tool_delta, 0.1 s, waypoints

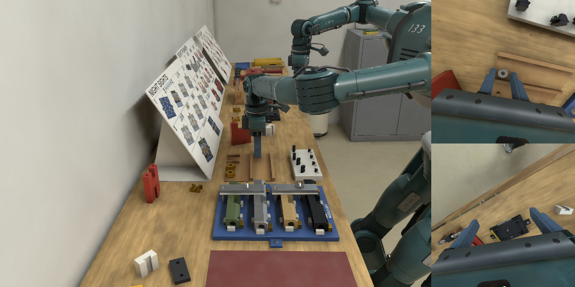R 295 387 1364, 0 100 0, -35 0 -93, 110. L 101 492 1035, 0 100 0, -8 0 -100, 32. Base. Camera 510, -2 41 91, 100 6 0

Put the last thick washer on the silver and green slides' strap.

R500500500 L500500507500500500468 B500500500
